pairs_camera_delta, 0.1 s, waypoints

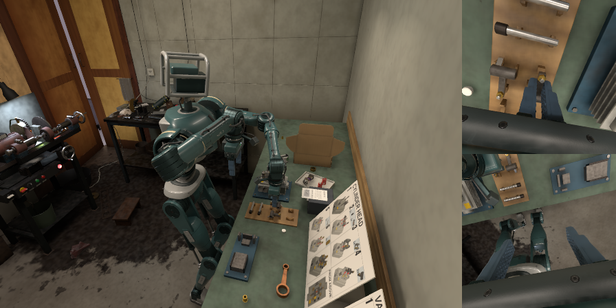R 18 49 1037, 5 86 52, -29 51 -81, 80. L 207 234 1229, 5 86 50, 28 -50 82, 9. Base. Camera 882, -6 -86 -51

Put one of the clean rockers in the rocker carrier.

R: position x=+0 y=+0 z=+1 rotation rx=-0.2 ry=+0.1 rz=+0.1 | L: position x=-4 y=-42 z=-7 rotation rx=+0.0 ry=+0.0 rz=+0.0 grip=-9 | base forward=-1 left=+0 turn_left=-0.1
